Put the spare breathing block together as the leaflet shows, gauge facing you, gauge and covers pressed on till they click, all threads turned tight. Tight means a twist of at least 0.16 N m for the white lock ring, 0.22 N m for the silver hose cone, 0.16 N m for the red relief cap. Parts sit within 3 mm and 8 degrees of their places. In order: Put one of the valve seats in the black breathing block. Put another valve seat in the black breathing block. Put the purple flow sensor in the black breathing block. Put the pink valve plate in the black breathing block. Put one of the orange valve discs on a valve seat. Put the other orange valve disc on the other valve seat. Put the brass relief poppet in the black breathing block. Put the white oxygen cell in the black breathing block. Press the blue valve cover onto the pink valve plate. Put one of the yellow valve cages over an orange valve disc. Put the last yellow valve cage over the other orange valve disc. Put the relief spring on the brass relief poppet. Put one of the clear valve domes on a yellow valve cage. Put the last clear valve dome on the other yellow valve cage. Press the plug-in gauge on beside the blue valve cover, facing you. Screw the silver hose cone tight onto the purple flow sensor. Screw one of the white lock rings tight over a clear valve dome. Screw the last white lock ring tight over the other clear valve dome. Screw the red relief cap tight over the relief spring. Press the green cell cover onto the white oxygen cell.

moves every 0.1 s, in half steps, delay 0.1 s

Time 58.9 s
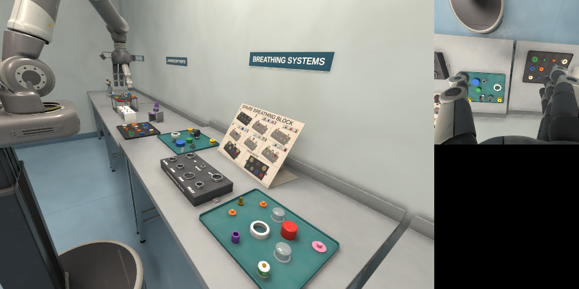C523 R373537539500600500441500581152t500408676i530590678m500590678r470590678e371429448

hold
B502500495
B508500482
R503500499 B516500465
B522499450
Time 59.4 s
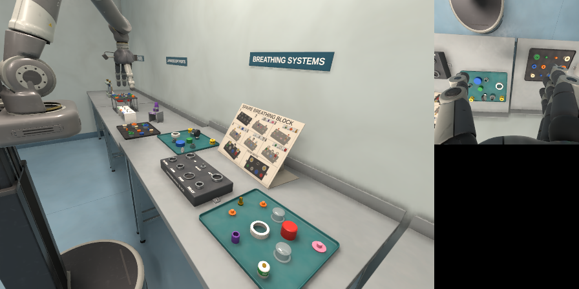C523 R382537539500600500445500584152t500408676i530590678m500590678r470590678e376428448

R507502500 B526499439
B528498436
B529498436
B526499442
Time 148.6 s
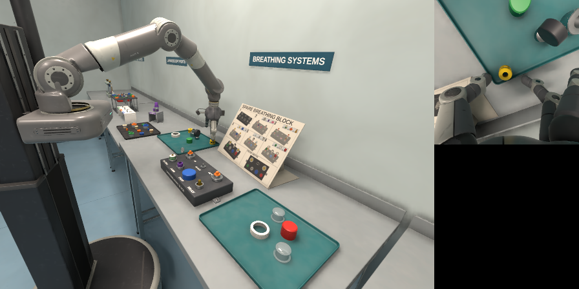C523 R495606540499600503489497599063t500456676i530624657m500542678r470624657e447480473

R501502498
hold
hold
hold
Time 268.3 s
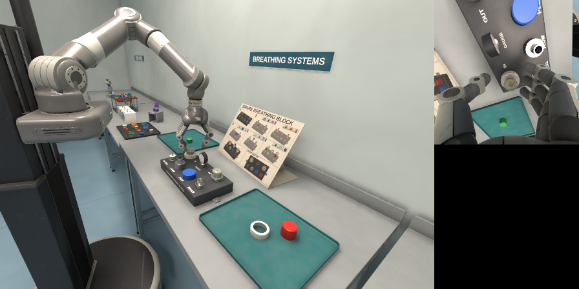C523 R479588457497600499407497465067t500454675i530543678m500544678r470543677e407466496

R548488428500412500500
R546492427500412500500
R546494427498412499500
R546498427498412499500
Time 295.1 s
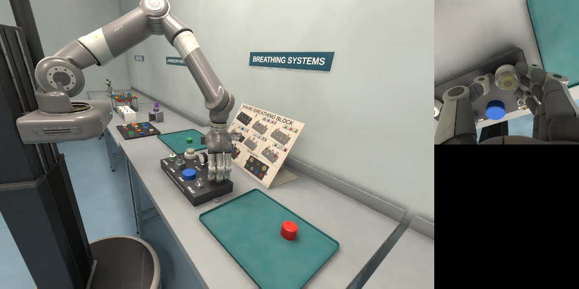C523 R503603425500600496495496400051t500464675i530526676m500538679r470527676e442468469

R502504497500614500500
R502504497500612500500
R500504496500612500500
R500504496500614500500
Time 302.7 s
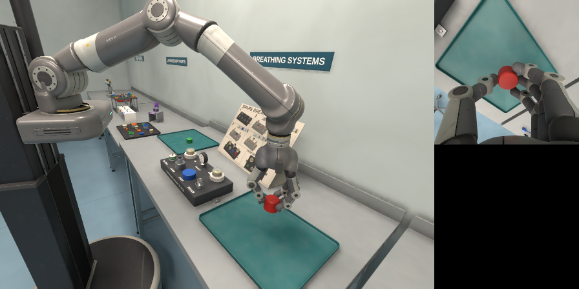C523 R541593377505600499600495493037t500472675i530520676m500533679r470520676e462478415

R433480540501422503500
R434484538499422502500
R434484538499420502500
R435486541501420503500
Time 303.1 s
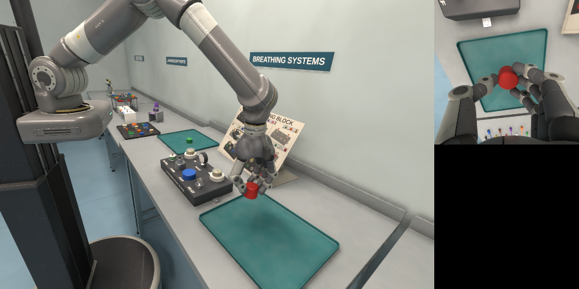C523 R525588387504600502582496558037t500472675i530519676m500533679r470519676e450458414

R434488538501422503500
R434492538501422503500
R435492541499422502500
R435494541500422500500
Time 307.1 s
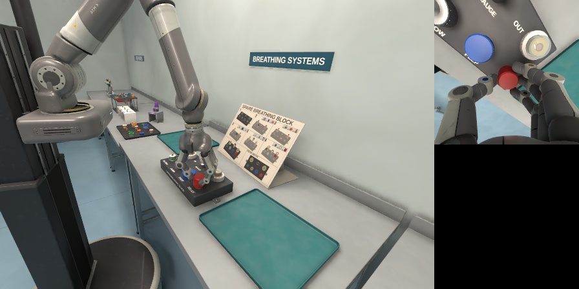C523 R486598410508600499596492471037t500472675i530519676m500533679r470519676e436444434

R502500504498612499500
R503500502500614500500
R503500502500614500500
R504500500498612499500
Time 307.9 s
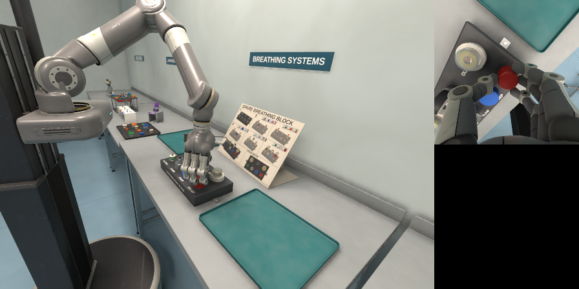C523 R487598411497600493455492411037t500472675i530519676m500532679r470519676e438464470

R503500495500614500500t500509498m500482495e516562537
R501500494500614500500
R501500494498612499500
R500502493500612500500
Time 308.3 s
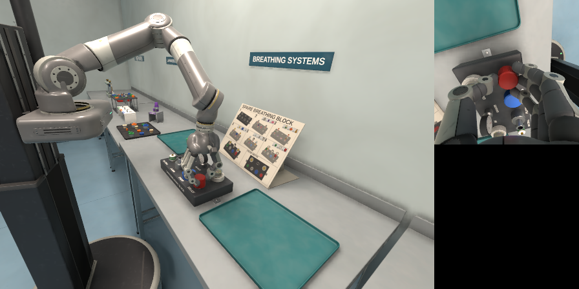C523 R488598410493600498403492477037t500472676i530519676m500532679r470519676e441477478

R500502493500610500500
R499500495500594500500
R498500496500572500500
R498502496502540501500
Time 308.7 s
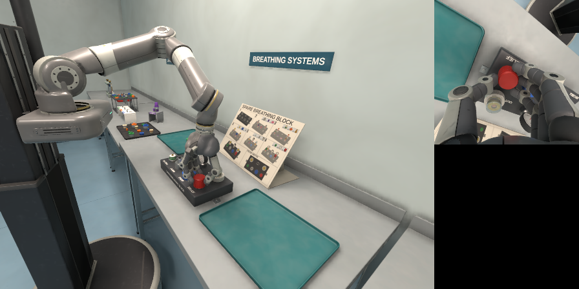C523 R488599409494600503417493556037t500472676i530519676m500532679r470519676e444488482

R499500497502514501500
hold
hold
R498498499t500507498m500486496
R498494499498498499500t500502499m500495499
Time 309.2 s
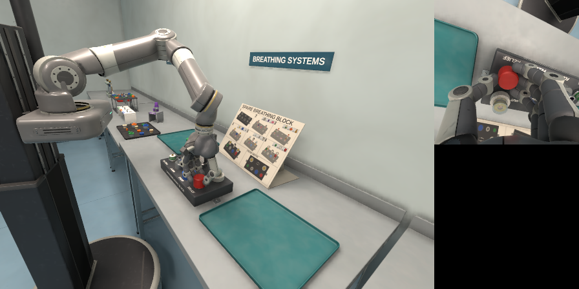C523 R488599409494600504421492561037t500472676i530519676m500532679r470519676e444489482

R497494501499496497500t500499500i500501500m500501500r500501500
R495494501499490497500t500498500i500502500m500502500r500502500
R495494501498476496500t500498500i500504500m500503500r500504500
R496496502498460496500t500497499i500505500m500505499r500505500
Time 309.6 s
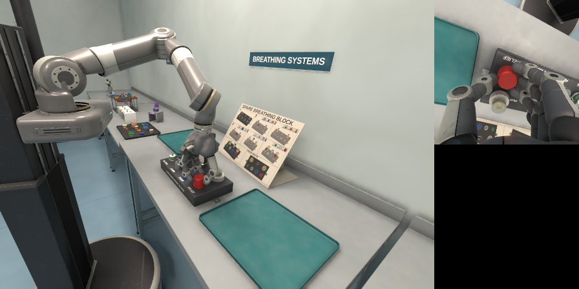C523 R487598409495600504419494558041t500469676i530520676m500534679r470520676e443487483

R498500503499440497500t500492499i500513501m500506499r500512501
R498500503500422500500t500492500i500512502m500502500r500512502e493468489
R497500501500406500500t500494500i500510502m500499500r500510502
R498500499500396500500t500499500i500505501m500497500
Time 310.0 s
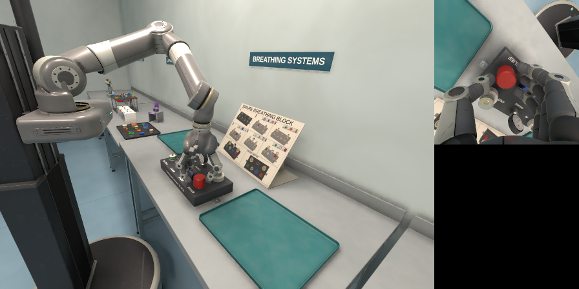C523 R487598410496600501402496517053t500463676i530531677m500539678r470530677e441482481

R501498498500394500500
R501498498500392500500
R500500500500392500500r500501500
R500500500500392500500e495456465
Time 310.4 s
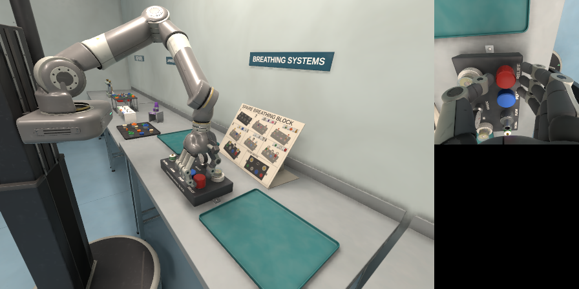C523 R486598409497600498427496432052t500461676i530536678m500537678r470535678e440468472

R500498500500392500500
R500500500500394500500
R500500500500394500500
R500498500500392500500
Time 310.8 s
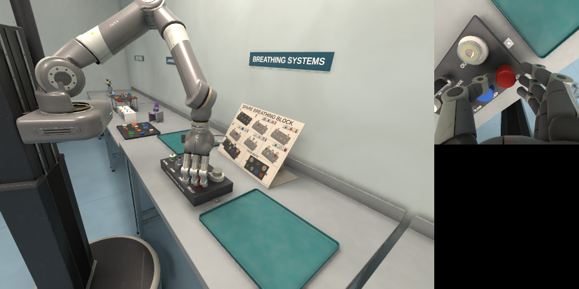C523 R487598409500600497490496401052t500461676i530536678m500536678r470536678e439460464

R500498500500392500500
R500500500500394500500
R500500500500394500500
R500500500502392501500e497476441
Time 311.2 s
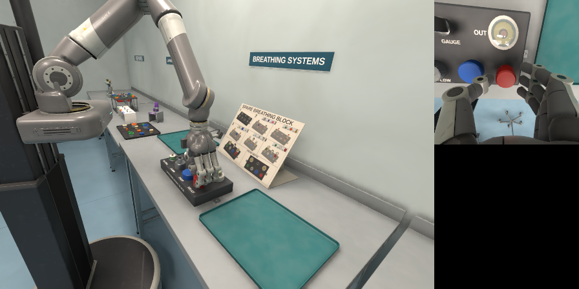C523 R487598409503600497567496426052t500461676i530536678m500536678r470536678e438451451

R500498500502392501500
R502498501500392500500
R500500500500394500500
R500500500500392500500
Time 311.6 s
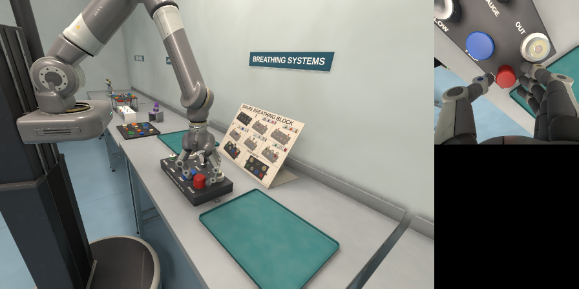C523 R487597409504600500600496500052t500461676i530536678m500536678r470536678e437446437

R500500500500392500500
R500500500500394500500
R499500502500394500500
R500500500500392500500e500498461
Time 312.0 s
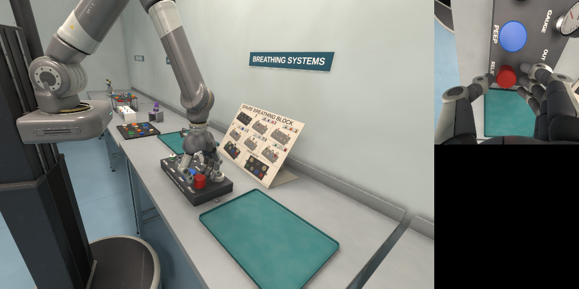C523 R487598410502600503559496580052t500461676i530536678m500536678r470536678e437444422

R500500500500392500500
R499500502500392500500
R498500499500394500500
R498500499500394500500
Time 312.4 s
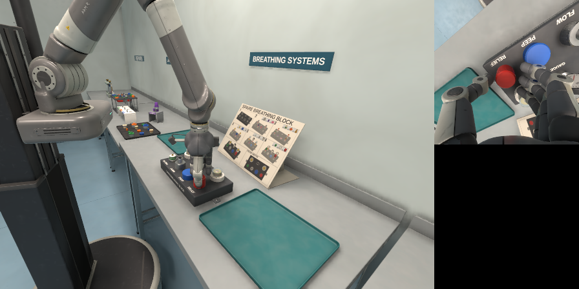C523 R487598410500600503490497599052t500461676i530536678m500536678r470536678e437444416

R500500500499392502500
R500500500499396502500e501504475
R500500500500412500500
R500500500500434500500e496504459
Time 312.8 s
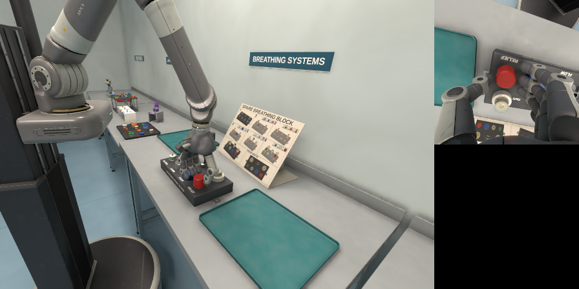C523 R486597410497600502420497561052t500461676i530536678m500536678r470536678e436444408

R500500500500464500500
hold
R499500502
R499500502500500500500
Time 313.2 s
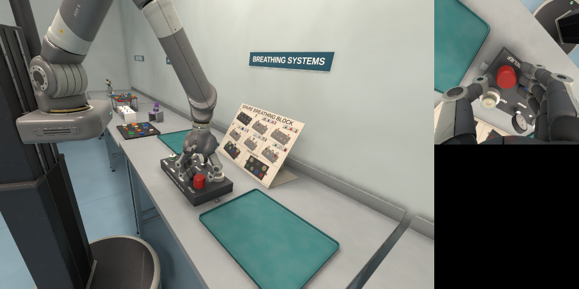C523 R487598409497600501405497532052t500461676i530536678m500536678r470536678e436445403

hold
Rt500504500i500496500m500495500r500496500
Rt500512500i500488500m500487500r500488500
R500502500i500488500m500487500r500488500e500502488
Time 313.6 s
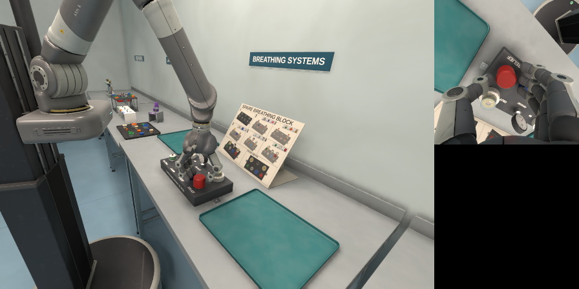C523 R486598409497600501405497532050t500462676i530535678m500535678r470535678e436445403

R500504500t500511500i500494500m500494500r500494500e500504484
R498504499502504501500t500498500i500495500m500499499r500495500
R497504501502516501500t500505498i500499499m500494498r500499499
R497504501500534500500t500510497i500497499m500490498r500496499
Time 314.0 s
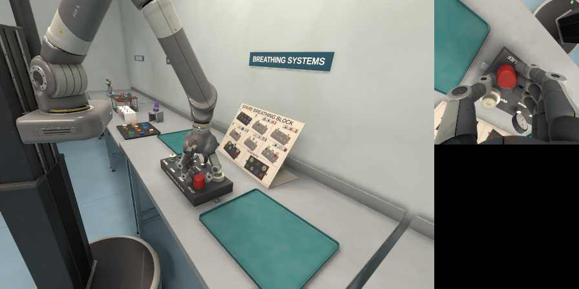C523 R487598409497600501406496535041t500467677i530524678m500531679r470524678e436446401

R500504500500558500500t500515495i500495498m500489497r500495498
R500504500500578500500
R498502499500594500500t500514496m500488497
R497502501500606500500t500512497
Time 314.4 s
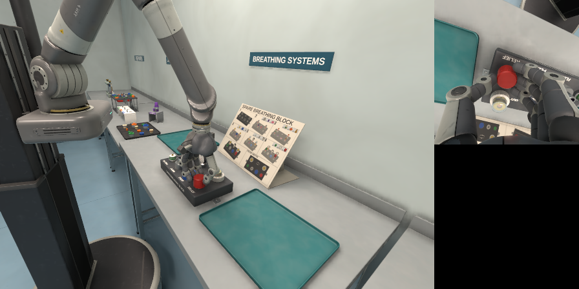C523 R487598409498600503433497574038t500469675i530519676m500531679r470519676e436445405

R497502501500610500500
R497502501500610500500
R497502501500610500500
R497502501500610500500
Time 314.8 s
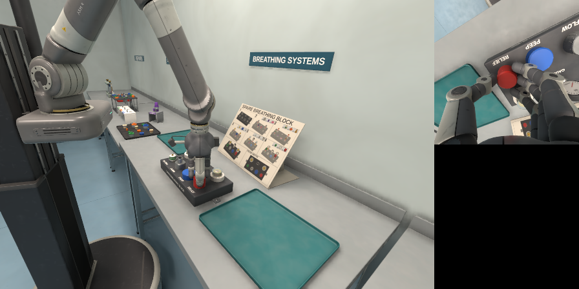C523 R487598409501600503510496599038t500469675i530519676m500531679r470519676e436444412

R499502502500612500500e505500551
R499502502500612500500
R499502502500610500500
R499502502500610500500
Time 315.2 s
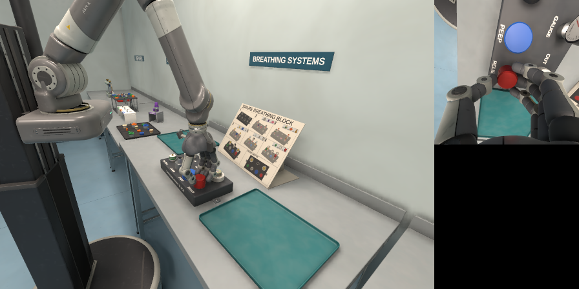C523 R486598409503600502581496558038t500470675i530519676m500531679r470519676e437443423

R501502503499610502500
R502502501499610502500
R502502501500610500500e506516566
R502502501500610500500
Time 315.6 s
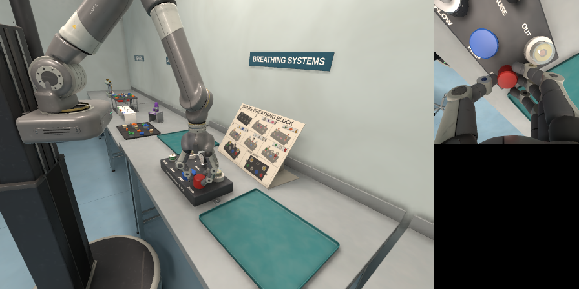C523 R486598409503600500599497488038t500470675i530519676m500531679r470519676e437445432

R502502501500610500500
R503502499500610500500
R503502499500610500500
R501502498499610502500
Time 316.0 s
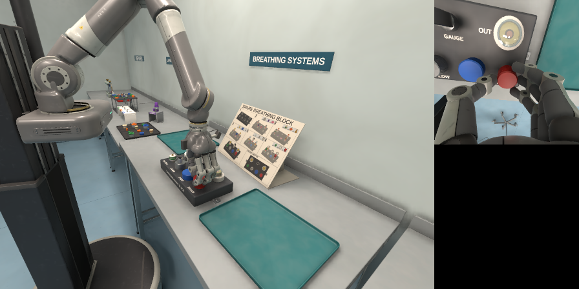C523 R486598410502600498557497418038t500470675i530519676m500531679r470519676e438449446

R501502498499608502500
R501502498498610499500
R502502497498610499500e505548563
R500502496500610500500
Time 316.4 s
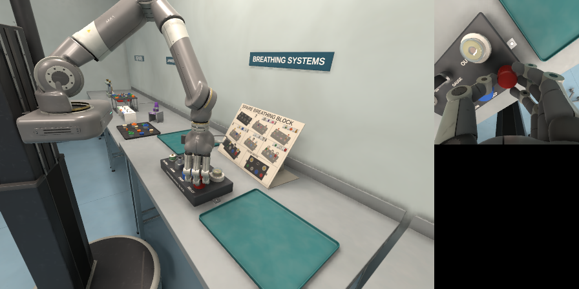C523 R487598410499600497477497403038t500470675i530519676m500531679r470519676e439457460

R500502496500610500500
R500502496500610500500
R498502496500610500500
R498504496500610500500
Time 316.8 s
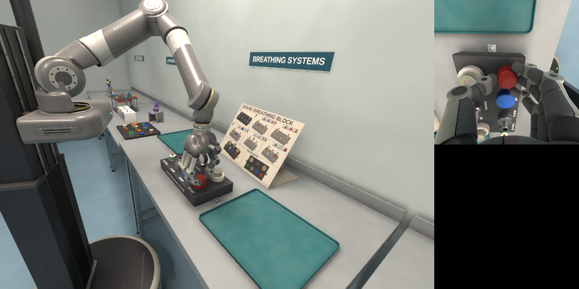C523 R487598410497600498412497452038t500470675i530519676m500531679r470519676e441468471

R498502496500610500500
R498502496500608500500
R498502496500592500500
R497502498500570500500
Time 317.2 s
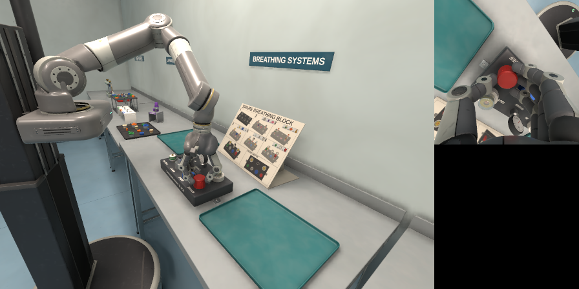C523 R487598409497600501409497541038t500470675i530519676m500531679r470519676e442480480

R497502498500538500500
R498502499500512500500
hold
hold
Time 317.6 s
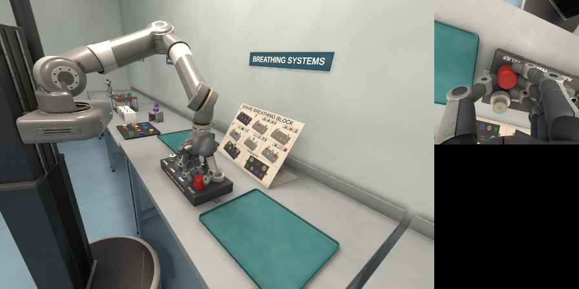C523 R487598409498600502422497563038t500470675i530519676m500532679r470519676e442483481

Rt500506499m500493499
R497500501t500501500m500499500
R496498500500496500500t500498500i500502500m500501500r500502500
R496498500500490500500t500497500i500503500m500503500r500503500
R497498501500476500500t500497499i500505500m500504499r500505500
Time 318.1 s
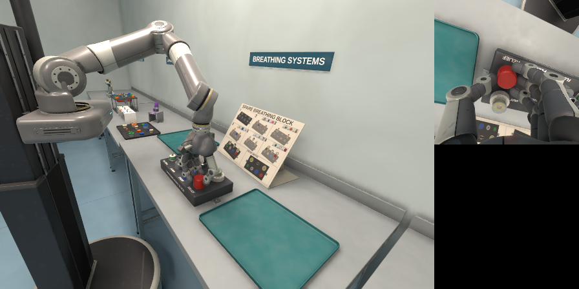C523 R487598409497600502421497561042t500467676i530519676m500532679r470520676e442482481

R499498502500460500500t500493500i500513501m500507500r500513501
R500500500500440500500t500493499i500513501m500503499r500513501
R500500500500420500500t500494500i500510501r500510501
R500500500500406500500t500499500i500506501m500499500r500506501e498464476
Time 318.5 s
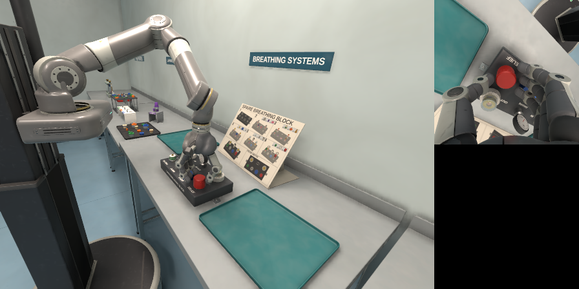C523 R486598409497600501404497527054t500461675i530532677m500538678r470532677e441478479

R500498500500398500500t500502500m500499500
R500498500500392500500
R501500498500392500500
R501500498500392500500
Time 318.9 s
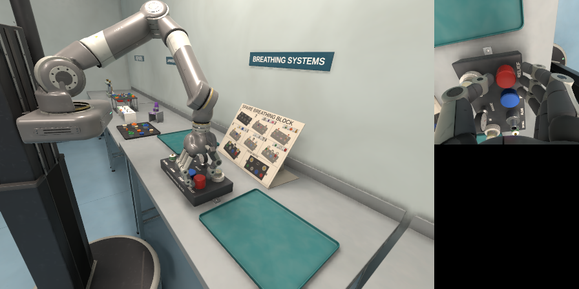C523 R486598409497600499413497450052t500461676i530535678m500537678r470536678e441468472

R500498500500392500500
R500498500500392500500
R500500500500392500500
R500500500500392500500
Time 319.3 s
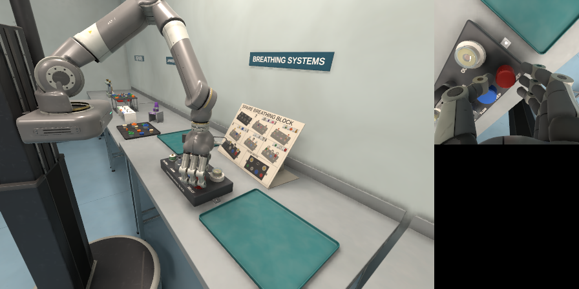C523 R487598409499600497479497402052t500461676i530536678m500537678r470536678e440458461

R500500500500392500500
R500498500500394500500
R500498500500394500500
R500500500500392500500
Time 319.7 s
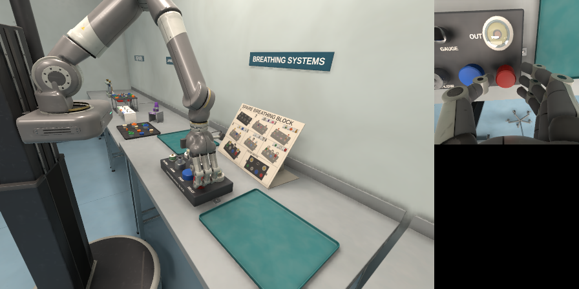C523 R487598409502600497558496419052t500461676i530536678m500537678r470536678e439450448

R500500500500392500500
R500500500500392500500
R500500500500394500500e498488448
R499500502502394501500
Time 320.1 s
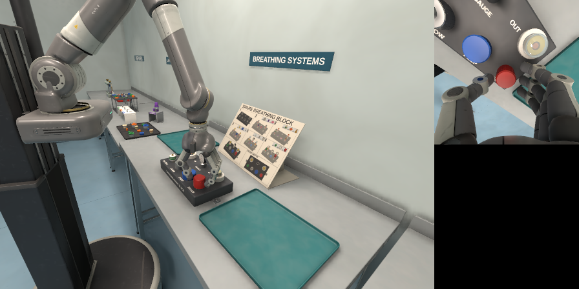C523 R487598409504600499599496489052t500461676i530536678m500537678r470536678e438445434

R499500502502392501500
R500500500500392500500
R500500500500392500500
R500498500500392500500
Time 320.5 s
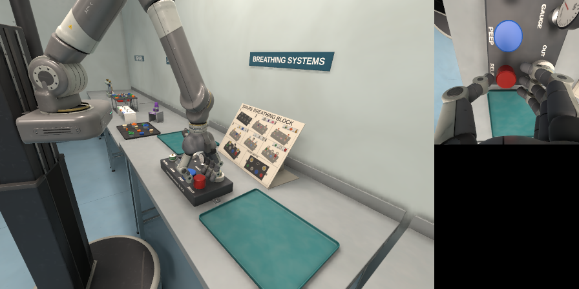C523 R487598410503600502575496566052t500461676i530536678m500537678r470536678e437444422

R500498500500394500500
R500500500500394500500e498504464
R500500500500392500500
R500500500500392500500
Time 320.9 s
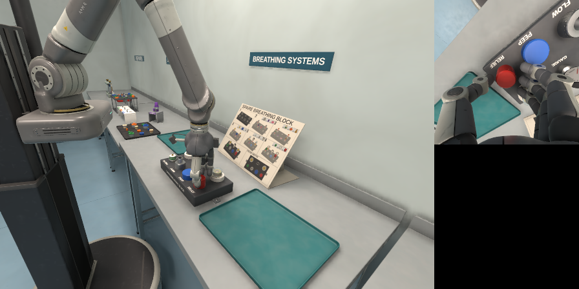C523 R487598410500600503501497600052t500461676i530536678m500537678r470536678e436444413

R498500499500394500500
R498500499500392500500
R500500500500396500500
R500500500500412500500
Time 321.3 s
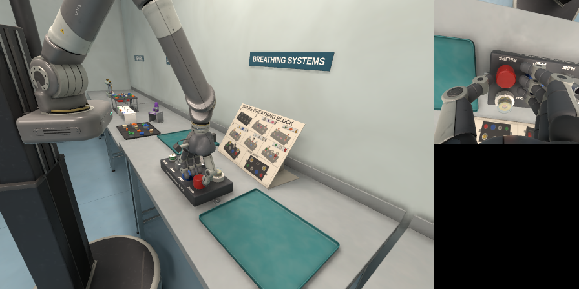C523 R486598409498600502427497568052t500461676i530536678m500537678r470536678e436445404

R500500500500432500500e502504488
R500500500500462500500
hold
hold
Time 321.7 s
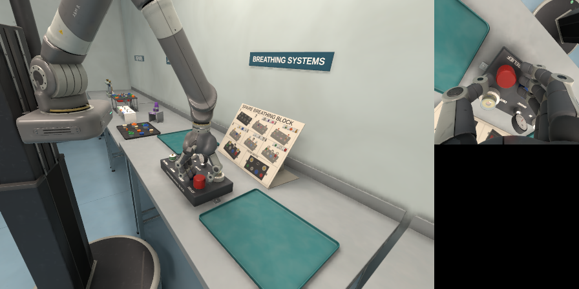C523 R486598409497600501405497532052t500461676i530536678m500537678r470536678e436445400

hold
R500502500t500508500i500492500m500491500r500492500
Rt500511500i500489500m500488500r500488500
R500504500t500511500i500488500m500488500r500488500
R499504502500502500500t500501500i500501500m500500499r500501500
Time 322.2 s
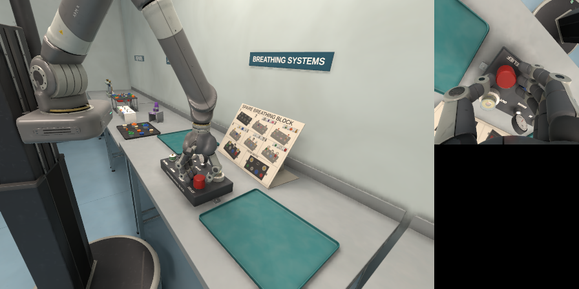C523 R487598409497600501406497533040t500467676i530528678m500530679r470527678e436446400

R499504502500518500500t500509497i500500499m500495498r500500499
R500504500500536500500t500519493i500496497m500490496r500496497
R500502500500560500500t500524491i500491497m500486496r500491497
R498502499502580501500t500522492
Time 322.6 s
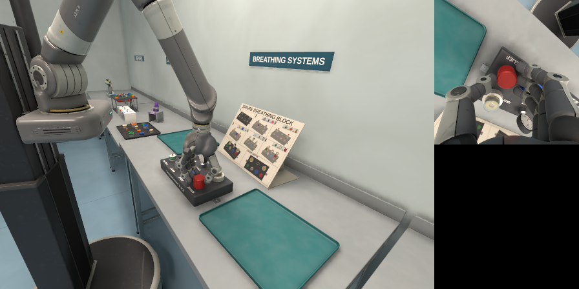C523 R487599409497600501411497545039t500469675i530526677m500531678r470525677e437446402

R497500501502598501500t500522492i500493498m500481495r500493498
R496500502500610500500i500495499m500479495r500495499
R496500502499614502500i500496500m500478495
R496500502500616500500t500521493r500498500
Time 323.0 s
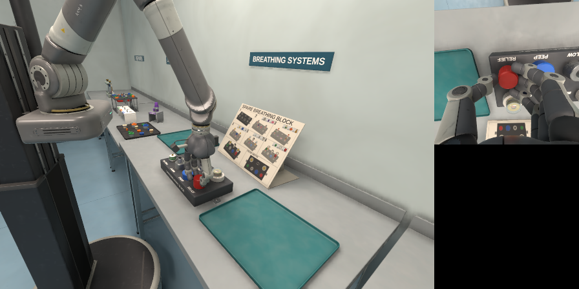C523 R487599409499600504462496592037t500472674i530517674m500533678r470517674e437445406

R496500502500616500500i500498500m500477494r500498500e501496551
R497500505500616500500t500522493
R499500506497616501500i500498500m500475494r500498500
R500500504497616501500
